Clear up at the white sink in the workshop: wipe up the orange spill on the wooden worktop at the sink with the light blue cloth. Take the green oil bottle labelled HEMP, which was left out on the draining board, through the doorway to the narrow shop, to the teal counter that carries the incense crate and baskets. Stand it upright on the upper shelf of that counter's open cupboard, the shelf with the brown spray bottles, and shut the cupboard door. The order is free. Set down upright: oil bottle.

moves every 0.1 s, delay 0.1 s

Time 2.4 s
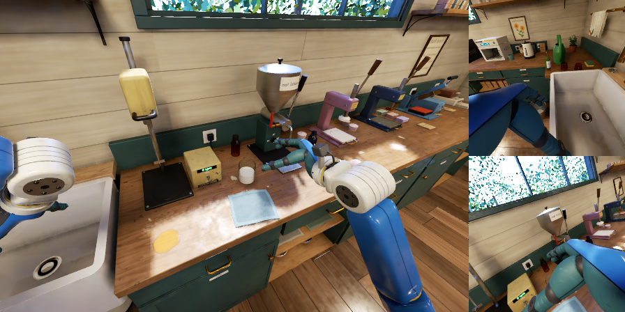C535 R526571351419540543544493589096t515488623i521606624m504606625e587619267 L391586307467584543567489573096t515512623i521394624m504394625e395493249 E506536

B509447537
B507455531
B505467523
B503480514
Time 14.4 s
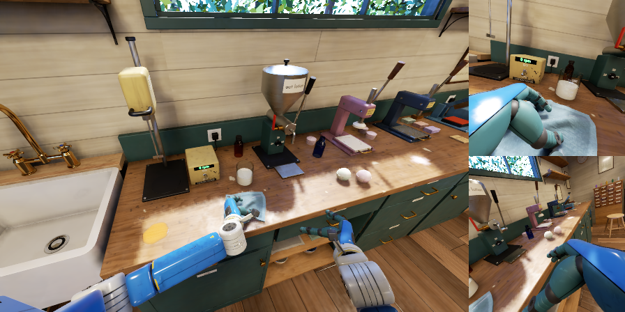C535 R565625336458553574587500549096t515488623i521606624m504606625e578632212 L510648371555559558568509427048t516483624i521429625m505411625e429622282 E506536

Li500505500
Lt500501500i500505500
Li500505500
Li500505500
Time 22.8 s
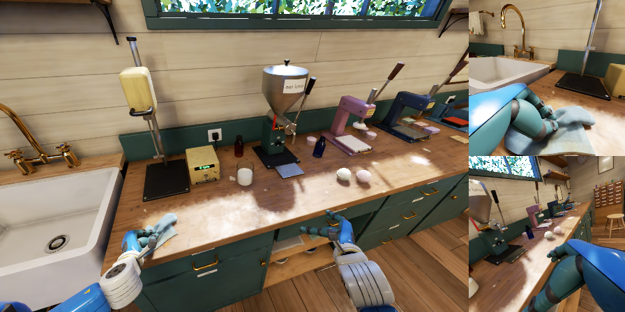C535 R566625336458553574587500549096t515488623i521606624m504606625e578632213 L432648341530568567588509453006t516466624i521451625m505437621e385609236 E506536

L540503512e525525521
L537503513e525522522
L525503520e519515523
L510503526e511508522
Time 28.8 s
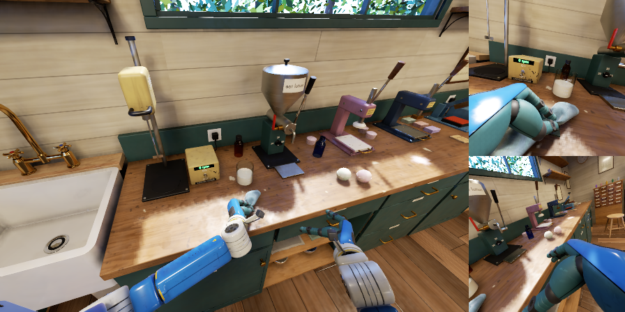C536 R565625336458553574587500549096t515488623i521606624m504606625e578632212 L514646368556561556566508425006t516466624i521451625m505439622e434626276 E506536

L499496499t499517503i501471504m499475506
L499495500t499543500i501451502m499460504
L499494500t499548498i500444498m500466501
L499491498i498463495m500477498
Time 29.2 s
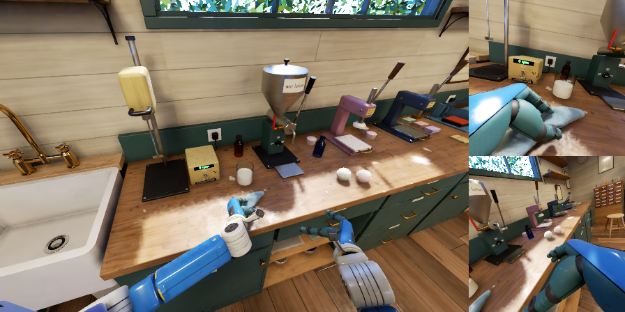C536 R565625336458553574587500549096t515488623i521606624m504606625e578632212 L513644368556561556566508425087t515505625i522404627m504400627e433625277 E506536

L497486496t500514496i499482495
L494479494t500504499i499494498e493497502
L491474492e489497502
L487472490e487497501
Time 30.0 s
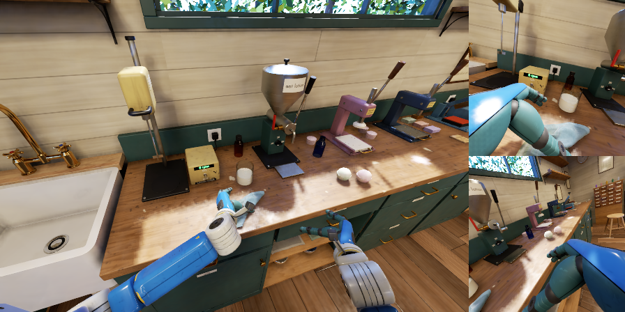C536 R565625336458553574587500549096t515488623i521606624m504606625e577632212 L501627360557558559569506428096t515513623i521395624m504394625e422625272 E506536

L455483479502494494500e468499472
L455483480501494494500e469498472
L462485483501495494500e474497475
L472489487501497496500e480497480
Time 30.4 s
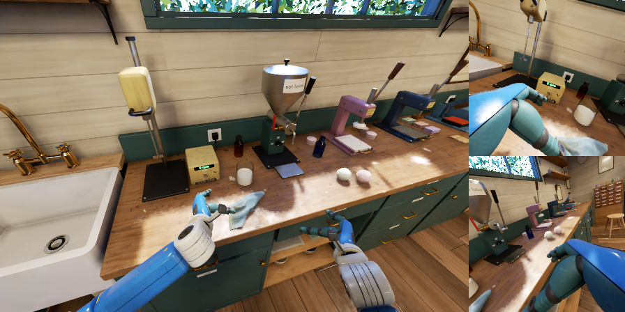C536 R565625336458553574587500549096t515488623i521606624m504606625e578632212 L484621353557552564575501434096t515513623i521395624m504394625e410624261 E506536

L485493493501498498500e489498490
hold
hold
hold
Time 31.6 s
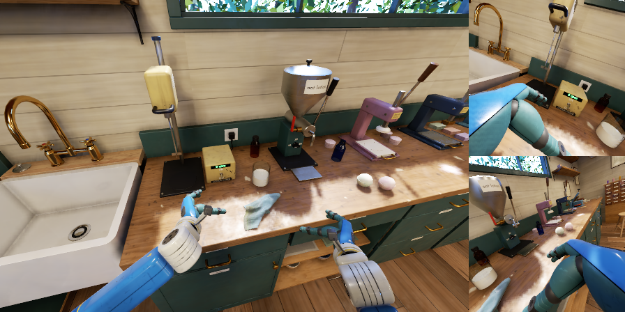C536 R565625336458553574587501549096t515488623i521606624m504606625e576632212 L479619351556550566576500435096t515513623i521395624m504394625e406623259 E506536

B497525562
B497527567
B496529573
B496531577
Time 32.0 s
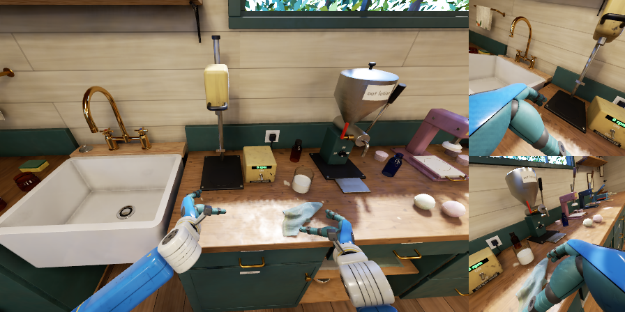C536 R565625336458553574587501549096t515488623i521606624m504606625e579632209 L479619351556550566576500435096t515513623i521395624m504394625e409623261 E506536

B496533581
B495533582
B495534584
B495533583
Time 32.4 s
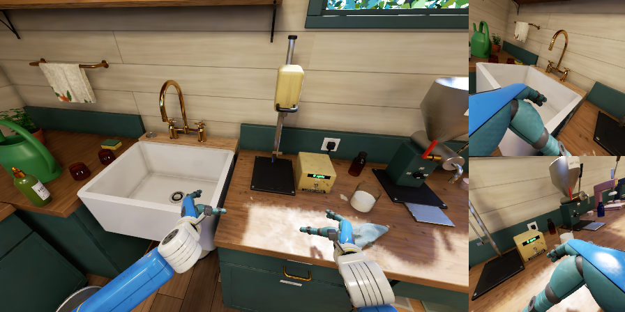C536 R565625336458553574587500549096t515488623i521606624m504606625e579632209 L480619351556550566576500435096t515513623i521395624m504394625e410624261 E506536

B496533582
B496532579
B496530575
B496528570
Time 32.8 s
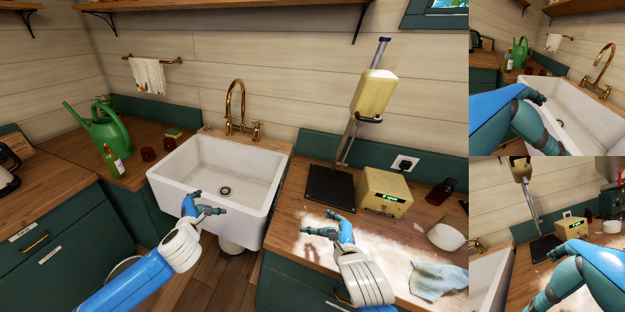C536 R566625336458553574587500549096t515488623i521606624m504606625e580632210 L480619351557550565576500435096t515513623i521395624m504394625e410623260 E506536

B496526564
B497523558
B498520550
B499516540
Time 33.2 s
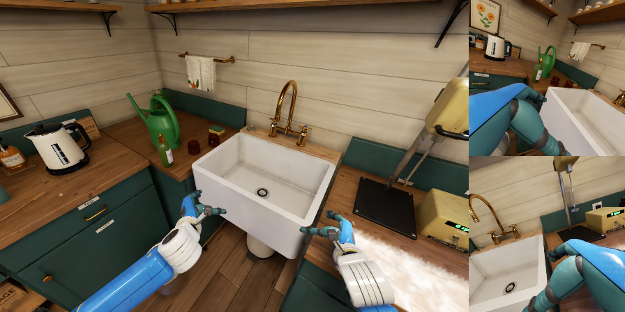C536 R566625336459553574587500549096t515488623i521606624m504606625e579632212 L480619351557550566576500435096t515513623i521395624m504394625e408624259 E506536

B499513531
B499509522
B499505513
hold
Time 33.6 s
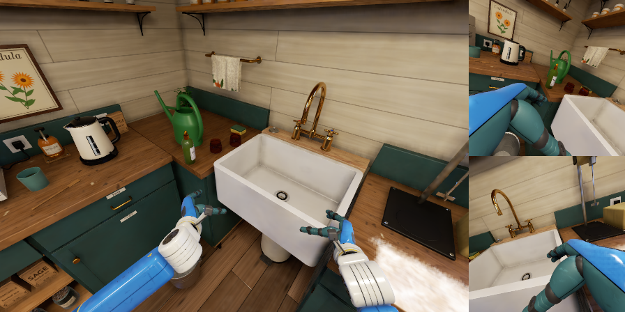C536 R566625336458553574587500549096t515488623i521606624m504606625e579632212 L480619351557550566576500435096t515513623i521395624m504394625e409624259 E506536

hold
hold
hold
hold
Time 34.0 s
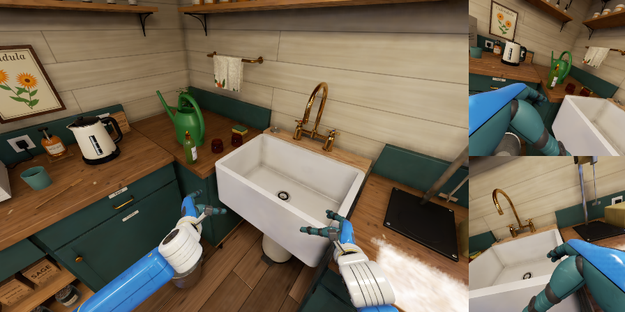C536 R565625336458553574587500549096t515488623i521606624m504606625e578632212 L480619351556550566576500435096t515513623i521395624m504394625e407624259 E506536

hold
B501502500
B504507500
B509516500
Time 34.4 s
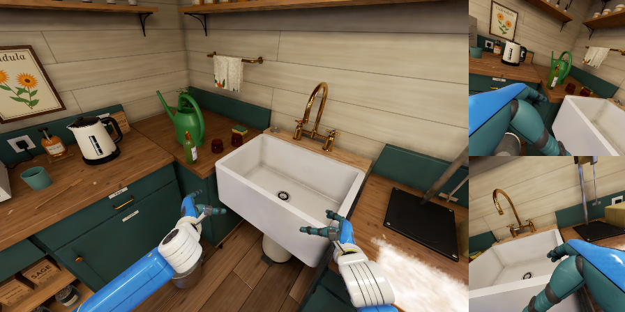C535 R565625336458553574587500549096t515488623i521606624m504606625e577632213 L479619351556550566576500435096t515513623i521395624m504394625e406624259 E506536

B514526500
B519534500
B524542500
B527548500
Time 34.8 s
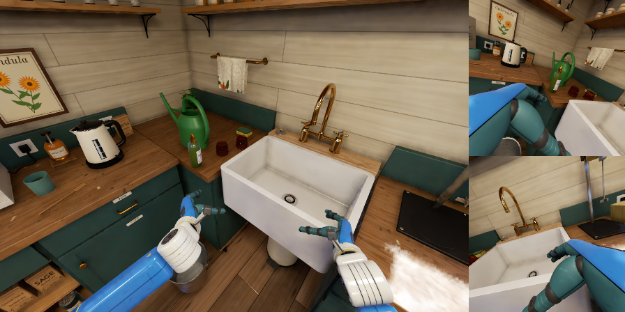C535 R564625337458553574587500549096t515488623i521606624m504606625e578632211 L478619351556550566576500435096t515513623i521395624m504394625e407623257 E506536

B530553500
B532557501
B533559501
B534561500
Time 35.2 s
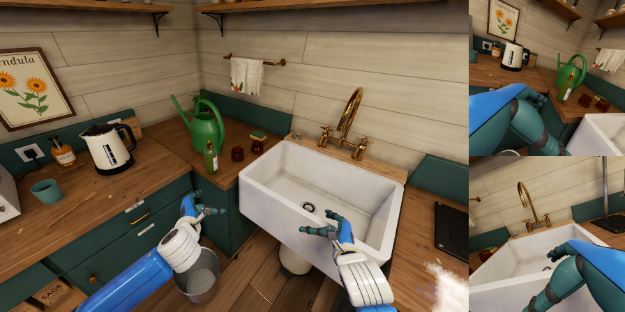C535 R565625336458553574587500549096t515488623i521606624m504606625e577632212 L479619351556550566576500435096t515513623i521395624m504394625e406623259 E506536

B534561500
B533558500
B531555500
B529551500
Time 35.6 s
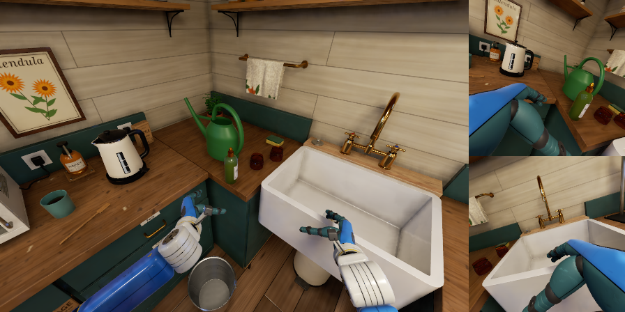C536 R566625336458553574587500549096t515488623i521606624m504606625e579632212 L480619351556550566576500435096t515513623i521395624m504394625e408624258 E506536

B525545501
B521538501
B516530500
B511520500
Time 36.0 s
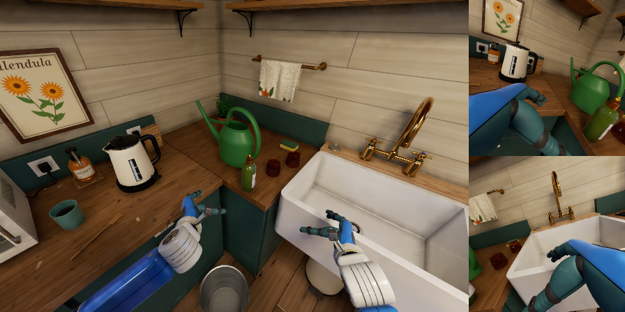C536 R566625336459553574587500549096t515488623i521606624m504606625e580632211 L481620351557550566576499435096t515513623i521395624m504394625e409624258 E506536

B506511500
hold
hold
hold
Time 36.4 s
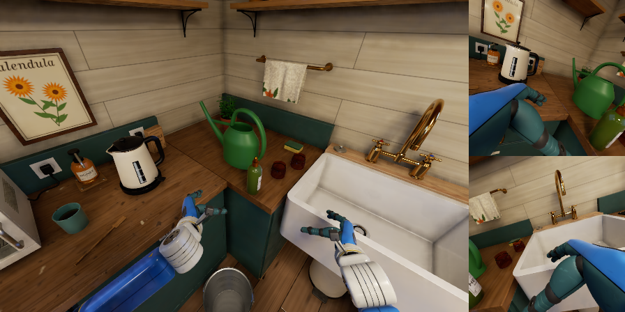C536 R567625336458553574587500549096t515488623i521606624m504606625e579632212 L481619351556550566576500435096t515513623i521395624m504394625e409624259 E506536

hold
hold
hold
hold
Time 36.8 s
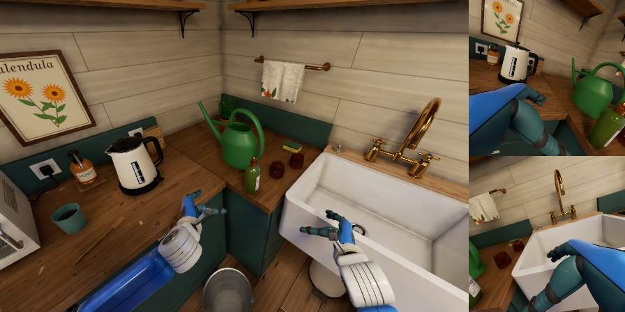C536 R565625336458553574587500549096t515488623i521606624m504606625e578632212 L480619351556550566576500435096t515513623i521395624m504394625e407624259 E506536

hold
hold
L508499507t500496501i500503501m500504500
L515499516t500492502m500502500
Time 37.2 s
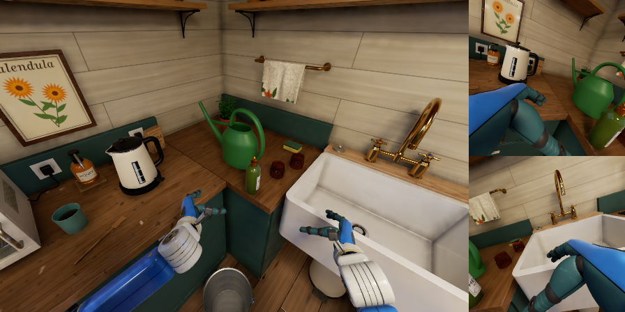C535 R565625336458553574587500549096t515488623i521606624m504606625e578632212 L481619352556550566576500435096t515512623i521395625m504394625e408624260 E506536

L523499525t500497501m500503500
L528500530e527500531
L532500533e530498534
L533500534m500501500e532496533
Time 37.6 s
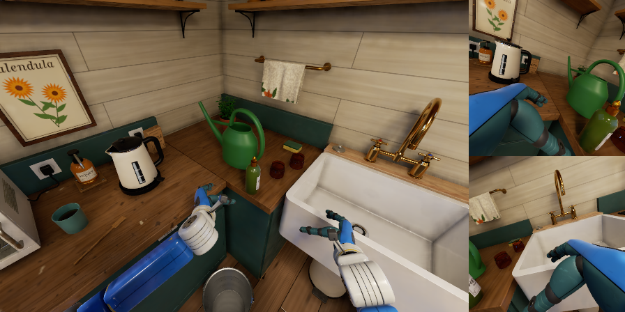C536 R565625336458553574587500549096t515488623i521606624m504606625e578632212 L491620364556550566576500435096t515509624i521399626m504397625e419624271 E506536

L532500534e533495530
L530500532e531492528
L525499527
L519499520
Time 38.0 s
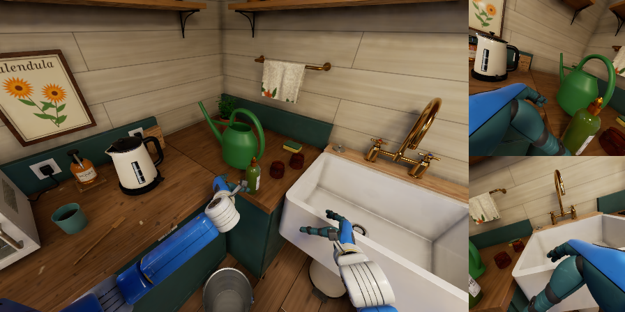C536 R565625336458553574587500549096t515488623i521606624m504606625e577632212 L505621379556550566576500435096t515509624i521399626m504398625e431622282 E506536

L510499511
hold
L499498499
hold
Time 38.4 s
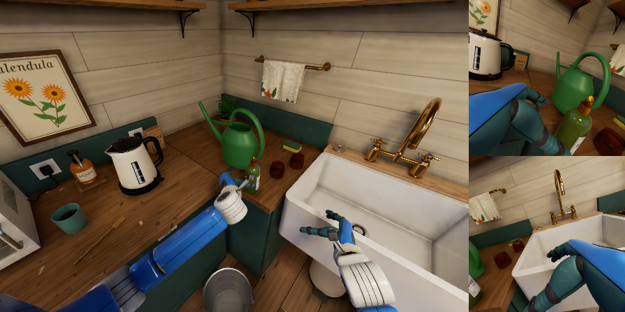C536 R565625336458553574587500549096t515488623i521606624m504606625e577632212 L506621381556550566576500435096t515509624i521399626m504398625e434621285 E506536

hold
hold
hold
L498499499
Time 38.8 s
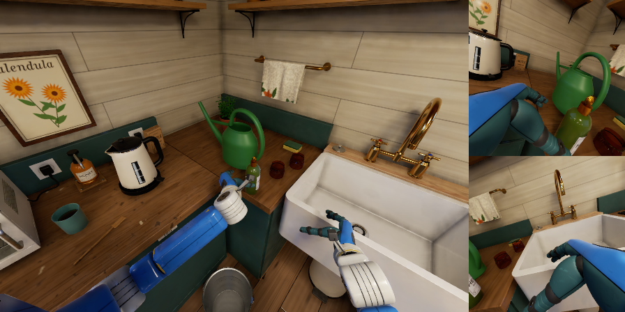C536 R565625336458553574587500549096t515488623i521606624m504606625e577632212 L506621381556550566576500435096t515509624i521399626m504398625e434621285 E506536

L497498499
hold
hold
hold
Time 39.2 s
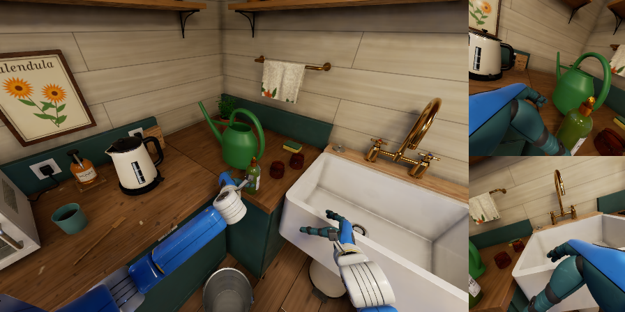C536 R565625336458553574587500549096t515488623i521606624m504606625e578632212 L506620381556550566576500435096t515509624i521399626m504398625e434621285 E506536

L504501504t500496500i500502500m500504500
L509504510i500502500
L515506516
L518507519t500499500
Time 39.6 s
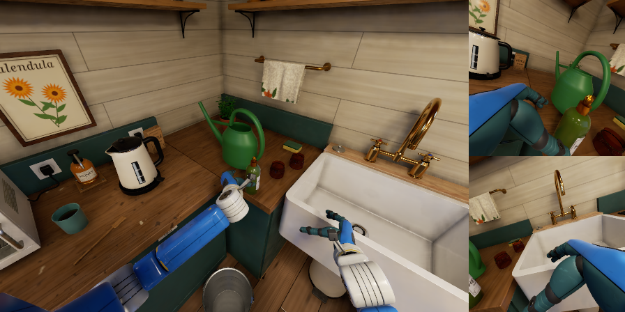C536 R565625336458553574587500549096t515488623i521606624m504606625e578632212 L509622384556550566576500435087t515505624i521404627m504401625e438620287 E506536

L517506519e517491514
L514504516t500499500i501493498e513490514
L512502514t500494501i500494499m500502500e509488515
L511501513t499500500i500495498m500501500e507486516
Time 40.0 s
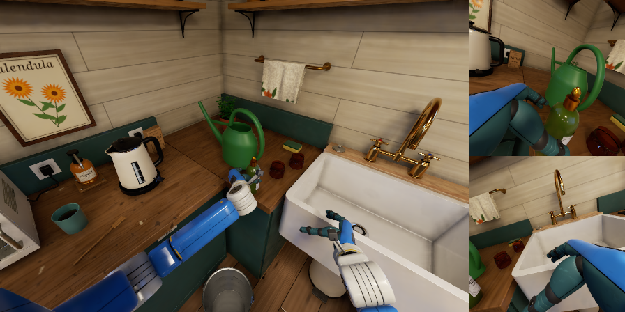C536 R565625336458553574587500549096t515488623i521606624m504606625e577632212 L516625393556550566576500435086t515502625i521401626m504402625e444616292 E506536

L509500511t500501500i500498499e506488514
L506500508t500501500i500499500e507492508
L504499503t500501500i500501500m500499500
L501499500t500501500
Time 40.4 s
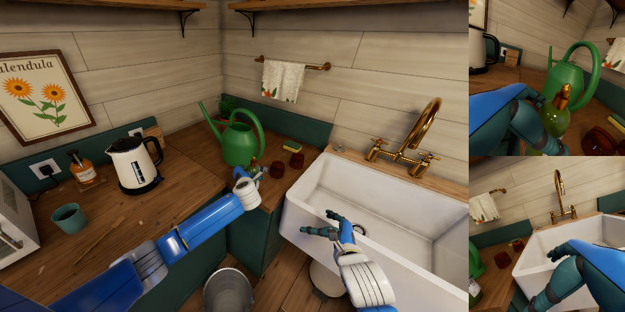C536 R565625336458553574587500549096t515488623i521606624m504606625e577632212 L519626395556550566576500435087t515504625i521401626m504402625e446612296 E506536

hold
hold
hold
Lt500495500i500504500m500505500
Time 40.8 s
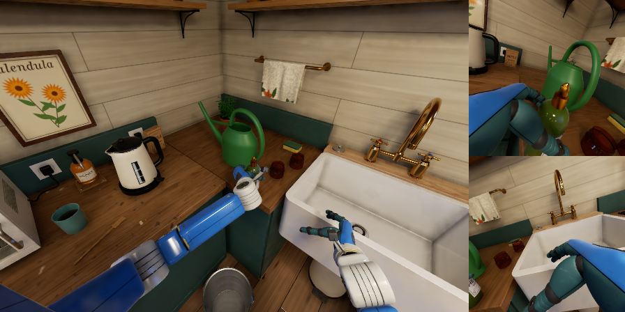C536 R565625336458553574587500549096t515488623i521606624m504606625e577632212 L519626395556550566576500435088t515505624i521402626m504402625e446612296 E506536

L499498499
Lm500505500
Lt500496500i500503500m500505500
Lt500496500i500503500m500505500
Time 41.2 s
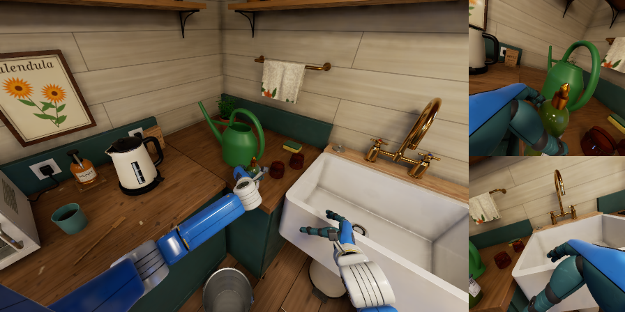C536 R565625336458553574587500549096t515488623i521606624m504606625e577632212 L519626395556550566576500435078t515499625i521406626m504407625e446612296 E506536

Lt500496500m500505500
Lt500496500i500503500m500505500
Lt500496500i501503500m500505500
Lt500496500m500505500
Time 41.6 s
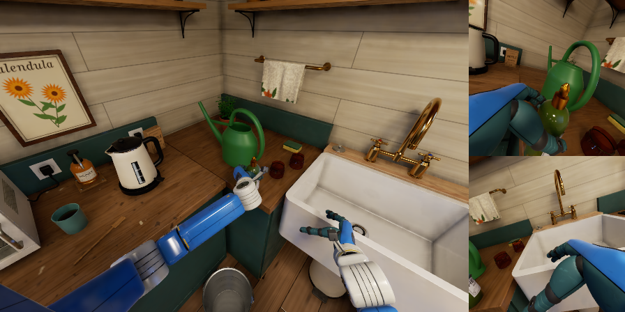C536 R565625336458553574587500549096t515488623i521606624m504606625e577632212 L519626395556550566576500435068t515495625i521410626m504414625e446612296 E506536

Lt500496500i500503500m500505500
Lt500496500i500503500m500505500
Lt500496500i500503500m500505500
Lt500501500i500503500m500505500
